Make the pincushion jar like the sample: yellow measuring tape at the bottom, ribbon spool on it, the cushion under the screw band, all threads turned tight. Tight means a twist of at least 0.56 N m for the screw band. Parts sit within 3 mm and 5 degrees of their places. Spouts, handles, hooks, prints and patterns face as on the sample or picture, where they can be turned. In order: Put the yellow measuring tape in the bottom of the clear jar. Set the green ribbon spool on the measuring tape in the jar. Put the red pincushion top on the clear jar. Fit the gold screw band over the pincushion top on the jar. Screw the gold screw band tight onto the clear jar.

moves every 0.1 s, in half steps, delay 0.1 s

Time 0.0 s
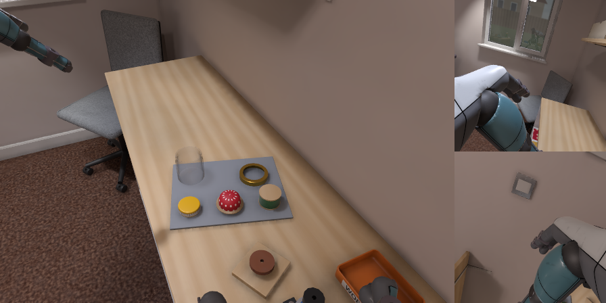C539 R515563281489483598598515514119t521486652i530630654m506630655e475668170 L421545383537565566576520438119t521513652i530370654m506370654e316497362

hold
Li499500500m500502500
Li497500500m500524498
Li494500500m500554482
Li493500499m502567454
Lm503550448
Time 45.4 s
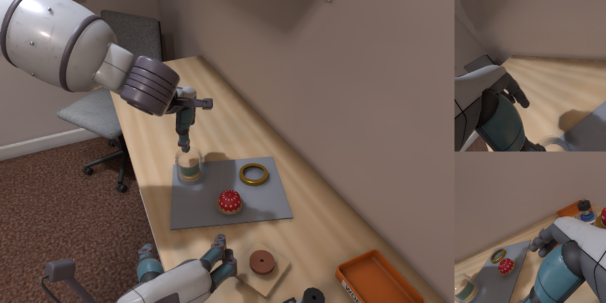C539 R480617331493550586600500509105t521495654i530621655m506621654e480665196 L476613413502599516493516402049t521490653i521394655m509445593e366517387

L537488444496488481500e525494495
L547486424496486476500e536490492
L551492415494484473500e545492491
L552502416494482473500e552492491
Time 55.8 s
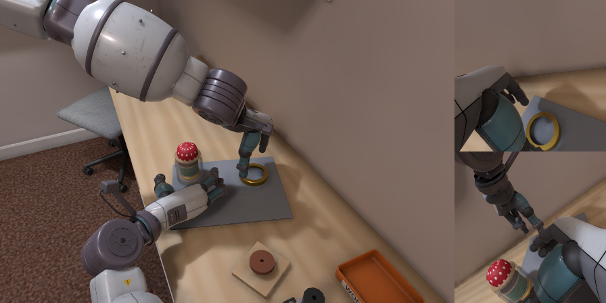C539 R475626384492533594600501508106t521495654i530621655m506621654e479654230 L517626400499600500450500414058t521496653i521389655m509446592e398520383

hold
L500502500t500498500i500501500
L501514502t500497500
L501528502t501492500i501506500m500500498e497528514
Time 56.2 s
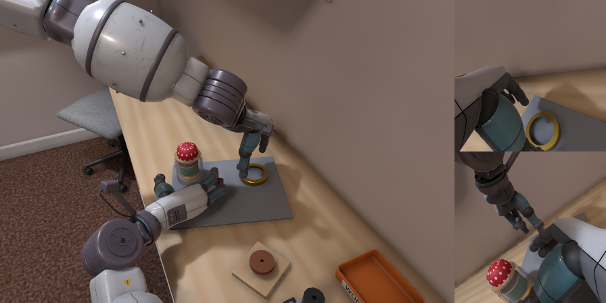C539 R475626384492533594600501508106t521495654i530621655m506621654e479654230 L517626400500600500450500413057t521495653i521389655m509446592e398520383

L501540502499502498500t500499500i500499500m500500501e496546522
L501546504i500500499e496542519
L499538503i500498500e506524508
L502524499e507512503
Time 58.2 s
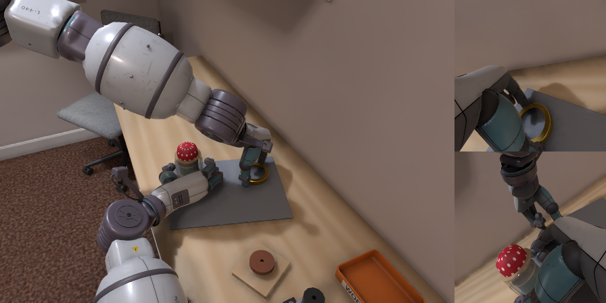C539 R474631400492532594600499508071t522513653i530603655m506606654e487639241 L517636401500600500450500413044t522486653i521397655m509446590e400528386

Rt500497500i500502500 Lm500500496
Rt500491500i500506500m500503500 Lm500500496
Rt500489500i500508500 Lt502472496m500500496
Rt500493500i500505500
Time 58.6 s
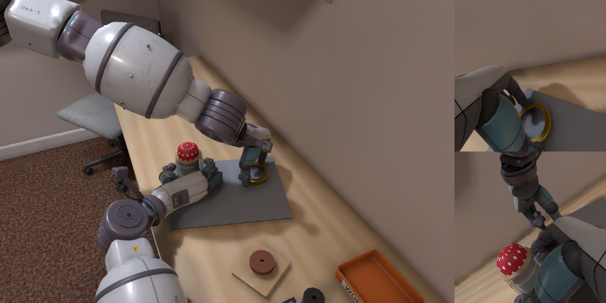C539 R474631400492532594600500508074t522511653i530605655m506606654e487639241 L517636401500600500450500413043t521485653i522398655m509446585e399528386

Rt500498500i500502500 Li503527496m500500496
Rt500501500e494508499
Re474528498
Re457548498 Lm500499498
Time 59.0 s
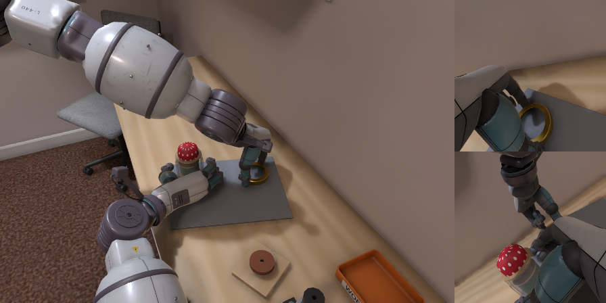C539 R474631400492532594600499508081t522507653i530609655m506608654e486639241 L517636401500600500450500413043t521485653i522398654m509446581e399528386

Re446556498
Re442554501
Re440550500
Re438548501
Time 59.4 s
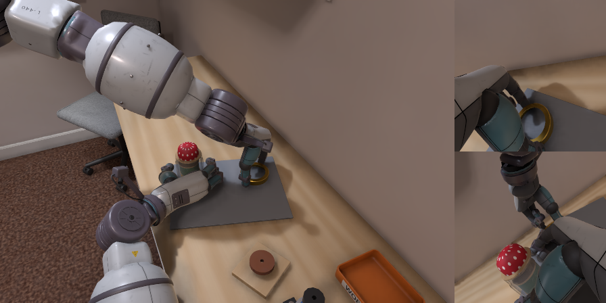C539 R474631400492532594600500508080t522508653i530609655m506608654e477649241 L517636401500600500450500413044t521485653i522398654m509445579e399528386

Re435546503
Re442538503
hold
hold
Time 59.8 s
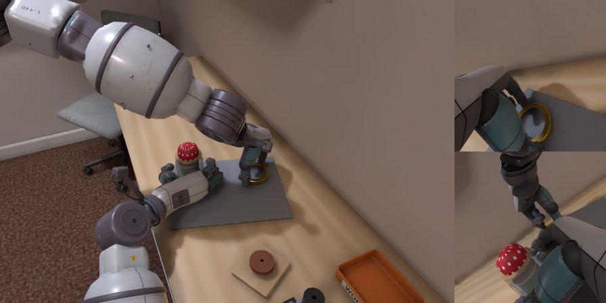C539 R474631400492532594600500509080t522508653i530609655m506608654e465658241 L517636401500600500450500413044t521485653i522398654m509445579e400528386

hold
R500502500 L492482498500494500500
L483460500500488500500
L470434499500482500500
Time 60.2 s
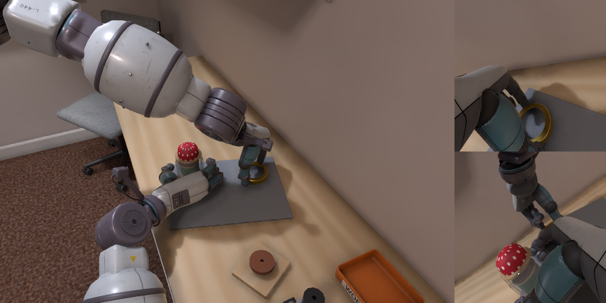C539 R475631400492532594600500508080t522508653i530609655m506608654e463659241 L516634401500600500452500412044t521485653i522398654m509445579e399527385

L461420500500478500500
L456410499500476500500e458462495
L454410500499474503500e457464493
L444416500499474503500
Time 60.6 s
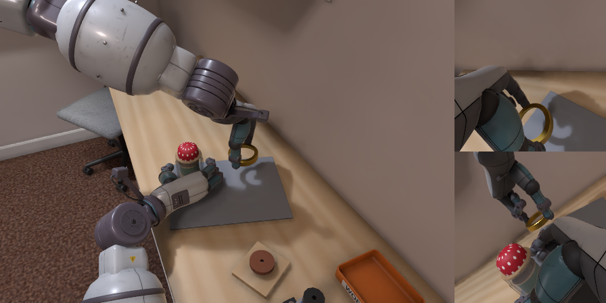C539 R474631400492532594600499508080t522508653i530609655m506608654e463659241 L508618401501600500466501406044t521485653i522398654m509445579e391520385

L434428499499474503500
L417456499499474503500
L405486499499474503500
L405508499499476503500e432510515
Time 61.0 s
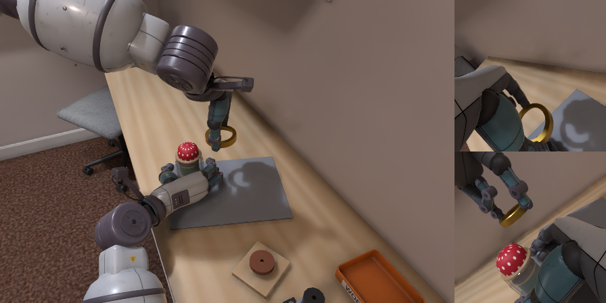C539 R474631400492532594600499508080t522508653i530609655m506608654e464659242 L494605401500600500484500401044t521485653i522398654m509445579e380514384

L413516501499478503500
L435516501499484503500
L458510499499488503500
R502500499 L480504499
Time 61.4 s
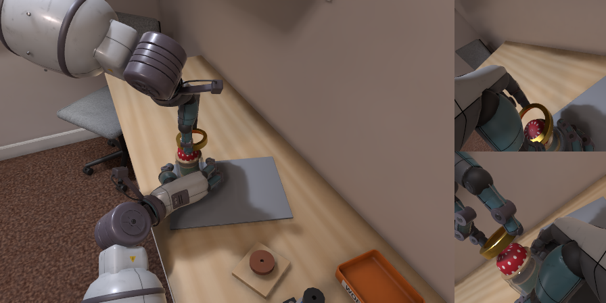C539 R474631400492532594600499508080t522508653i530609655m506608654e463659241 L478607401500600500498500400044t521485653i522398654m509445579e367516387

L490504500
hold
hold
hold
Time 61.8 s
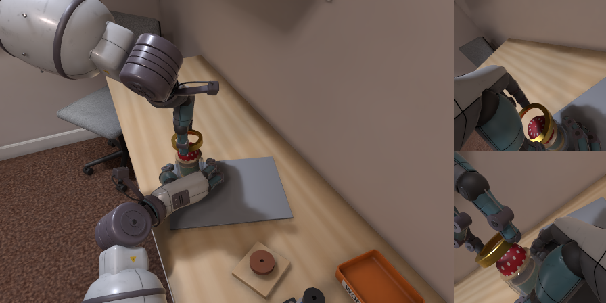C539 R474631400492532594600499508080t522508653i530609655m506608654e464659241 L476608401499600500500500400044t521485653i522398654m509445579e366516387

hold
Rt500501500i500499500m500498500 L500504500
R500502500t500505500i500495500m500495500e516490499 L500510500
R500504500e527484496 L498514501
R503504501i500495500m500495500e528484495 L498516501
R500506500t500504500i500495500m500495500e522486497 L500516500
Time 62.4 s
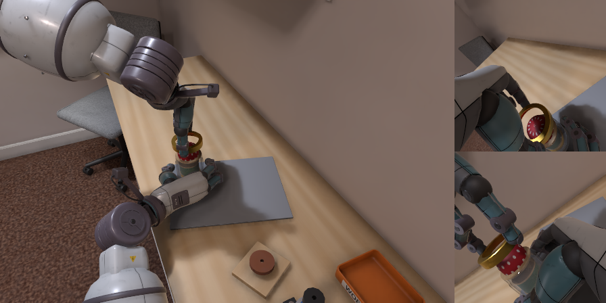C539 R474631400493532595600499508073t522511653i530605655m506604654e466657241 L476610401499600500500500400044t521485653i522398654m509445579e366517387

R500506500t500504500i500495500m500495500e522486497 L500516500
R500506500t500504500i500495500m500495500e522484497 L500514500
R500508500t500504500i500495500m499500500e522486497 L498514501
R500508500t499500500i500499500m500499500e522484497 L500514500
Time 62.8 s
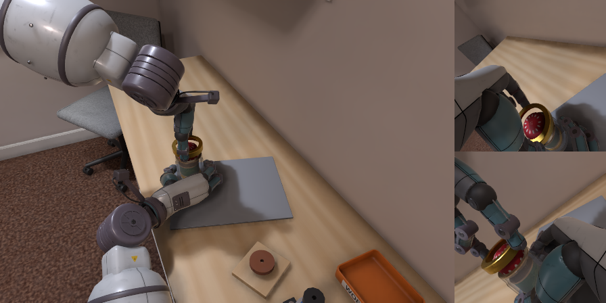C539 R475633400493532595600499508065t522514653i530600655m506599655e471654240 L476613401499600500500500400044t521485653i522398654m509445579e367518387

R500510500t500510499i500494499m500496499e522486497 L500514500
R500508500t500520498i500488499m500492499e521484498 L500510500
R500508500t501527496i500483498m500490498e521484498 L498508501
R500510500e521484498
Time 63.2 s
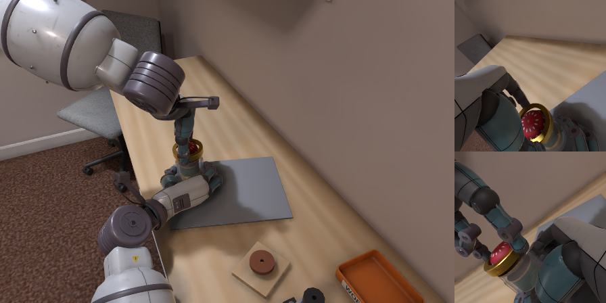C539 R475634400493532595600499508063t522516653i530598655m506599654e475651240 L476616401499600500500500400044t521485653i522398654m509445579e368519388

R501512502t500527496i499482497m500489498e519486499
R501512502e512490499
hold
L501502502
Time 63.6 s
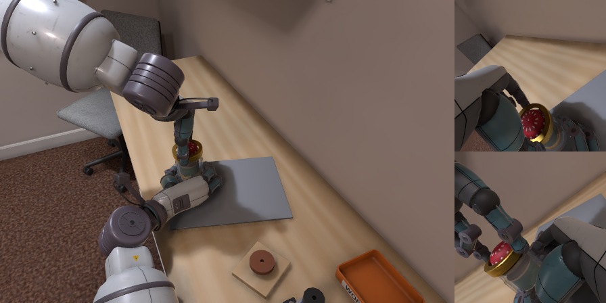C539 R474634399493531595600499508061t523517653i530598655m506598654e479648240 L475616401499600500500500400044t521485653i522398654m509445579e368519388

hold
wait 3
L502502503
hold
Lt504472496
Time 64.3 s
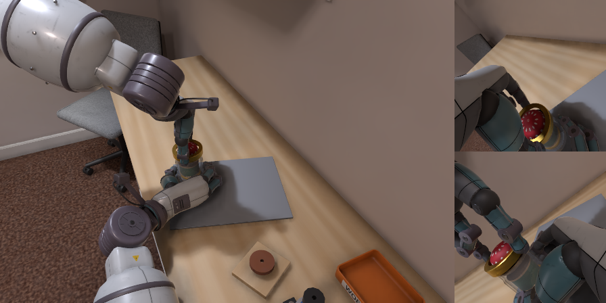C539 R474634399492531595600499508061t523517653i530598655m506598654e479648240 L475616401499600500500500400044t521485653i522398654m509445579e368519388

hold
hold
L501504502
hold
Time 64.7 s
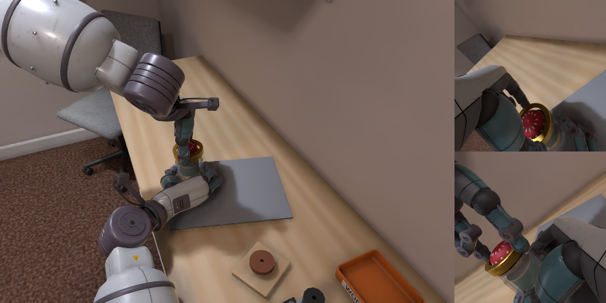C539 R474634399492531595600499508061t523517653i530598655m506598654e479648240 L475616401499600500500500400044t523485653i522398654m509445579e368519388

Rt498526495m500489498 L501508502
L503510501t501472496i503526497
L501512502
L501510502
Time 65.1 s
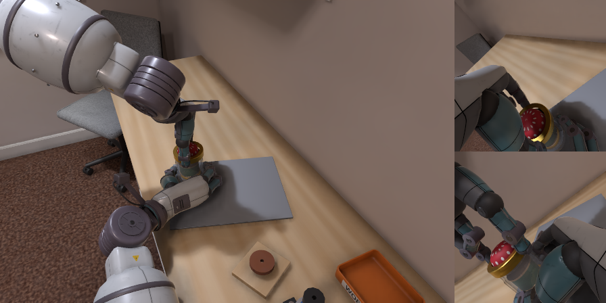C539 R474634399492531595600499508061t523517653i530598655m506598654e479648240 L476617401499600500499500400044t523485653i522398654m509445579e368519388

L501512502
L501512502502498499500
L501510502
L502506503500500500500
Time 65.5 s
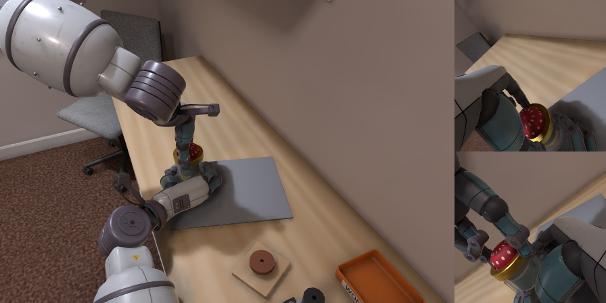C539 R474634400493531595600499508061t523517653i530598655m506598654e479648240 L475619401500600500500500400044t521485653i522398655m509445579e369520388

hold
R501502502500500500500 L501502502
L501502502
hold
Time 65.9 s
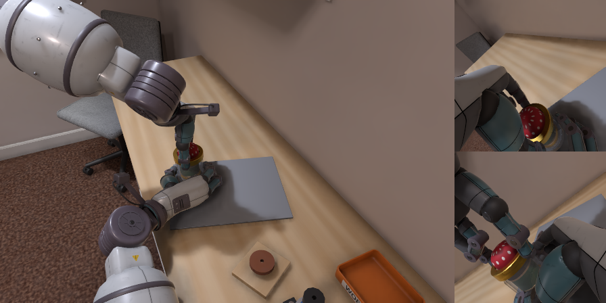C539 R475634400493531595600499508061t523517653i530598655m506598654e479648240 L476619401500600500500500400044t521485653i522398655m509445579e369520388

hold
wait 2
L501504502502522499500
L502504503502546499500
L499504503500568500500
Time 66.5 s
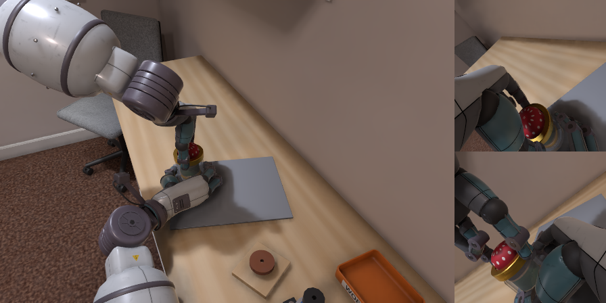C539 R475634400493531595600499508061t522517653i530598655m506598654e479648240 L476619401500600500491500400044t521485653i521398655m509445579e367520389

L501506504500582500500
L501506502499590498500
L501506502499590498500e405578517
L501506502499584498500e428556508
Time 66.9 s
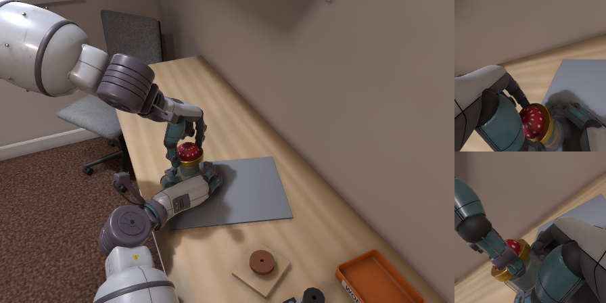C539 R475634400493531595600499508061t522517653i530598655m506598654e479648240 L475619401499600500439499421044t522485653i521398655m509445579e350529392

L503508501499580498500e457502493
L502506499499572498500e476484490
L503506501499564498500
Rt498526496 L501506502498544497500
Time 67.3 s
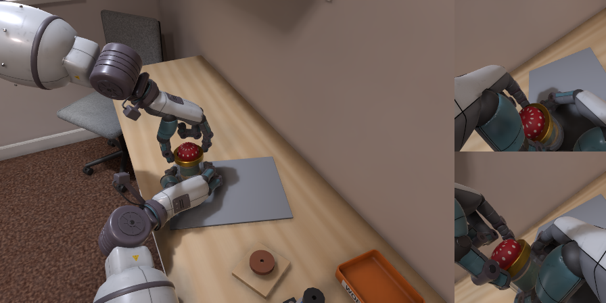C539 R475634399493531595600499508061t522517653i530598655m506598654e479648240 L475619402499600501407500463044t522485653i521398654m509445579e340532391

L501506502498522497500
hold
Lt501472496
Lt501473496i503525497
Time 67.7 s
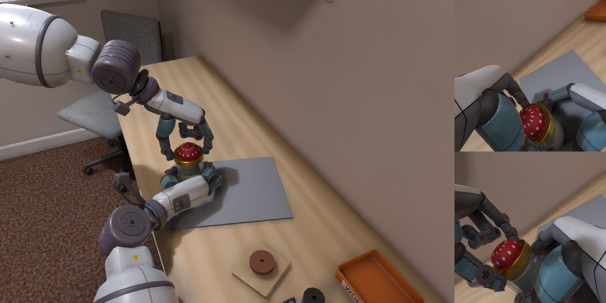C539 R475634399493531595600499508061t522517653i530598655m506598654e479648240 L475619402500600501403501477044t522485653i521398655m509445579e338536392

Lt500487499i501512499
L502508499t501500500i500500501
Lt500501500i500499500
L500508500
L500506500498500501500t501500500i500499500
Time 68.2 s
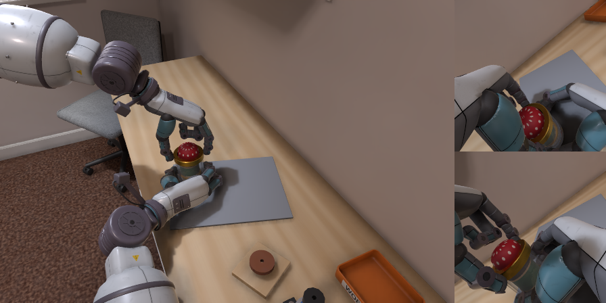C539 R475634399493531595600499508061t522517653i530598655m506598654e479648240 L476619402500600501403501477047t522488653i521396655m509445579e339536392

Lt500501500i500499500
L501502502500490500500t500505500i500495500m500500501
L501502502500476500500t500506500m500501507
L500502500500460500500t500504500i500497500m500502509
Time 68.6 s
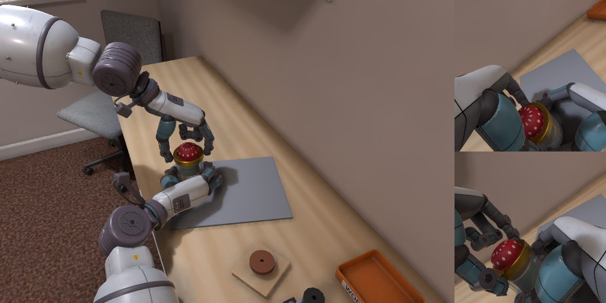C539 R475634400493531595600499508061t522517653i530598655m506598654e479648240 L475620402500600500404500473051t522490653i521393655m509445580e339535392

L500500500500446500500m500501509
L500500500503434501500m500500507e528478498
L501500502503424501500e543486502
L501500502503416501500m500499503
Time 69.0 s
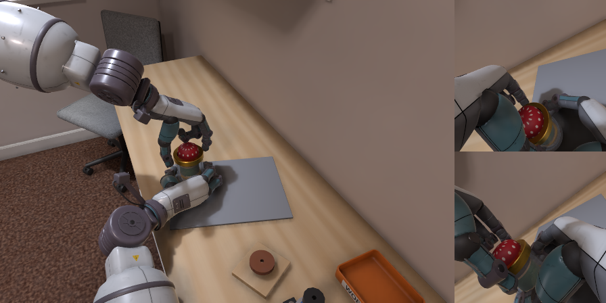C539 R475634399493531595600499508061t522517653i530598655m506598654e479648240 L475620402500600500422500437054t522493653i521391655m509446590e343529391

L500498500501414502500t499499500
L501498497501412502500
L502500499501412502500t500499500e607450480
L500502500501414502500
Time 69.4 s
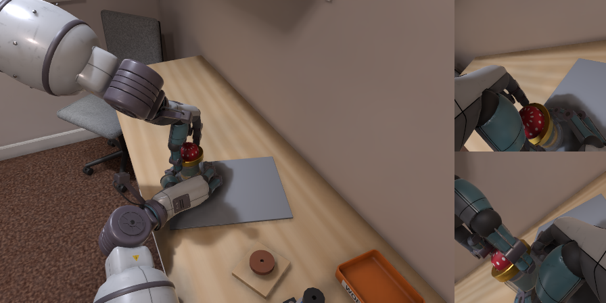C539 R475634400493531595600499508061t522517653i530598655m506598654e479648240 L475620401501600500472500404054t521493653i521391655m509445592e358520389

L500502500501414504500
L502500499501414504500
L503500498499414503500
L502500499499414503500
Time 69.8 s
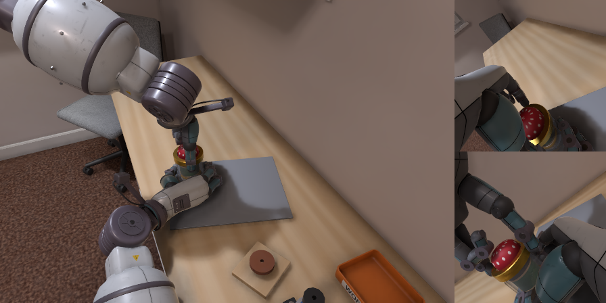C539 R475634400493531595600499508061t522517653i530598655m506598654e479648240 L476620401501600500532500405053t521492653i521391655m509445592e378513384

L503500501499414503500e582506482
L503500501498414504500
L503502501498414504500
L503500501498414504500
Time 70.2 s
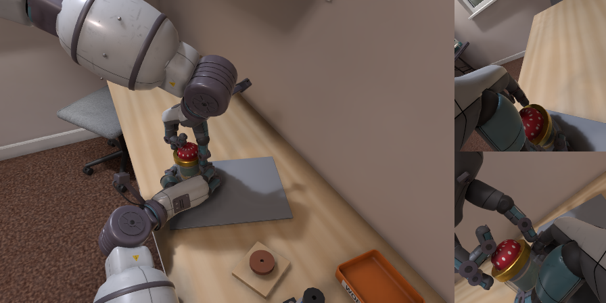C539 R475634400493531595600499508061t522517653i530598655m506598654e479648240 L476620401501600500581500441053t521492653i521391655m509445592e394514381

L503502501498414501500
L503502501498414501500e532532505
L503502501498414501500
L503502501497414502500
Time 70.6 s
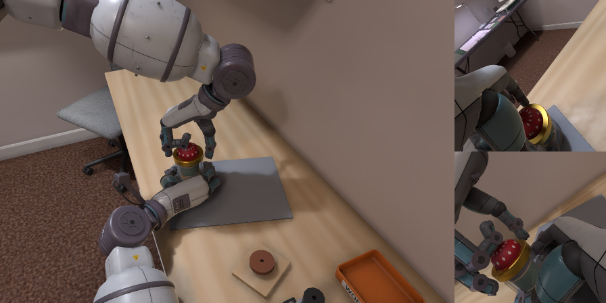C539 R474634400492531595600499508061t522517653i530598655m506598654e479648240 L476620401500600501600500498053t521492653i521391655m509445592e403518380

L501500502497414499500
L501500502497414499500
L501500504497414499500
L502502503497414499500
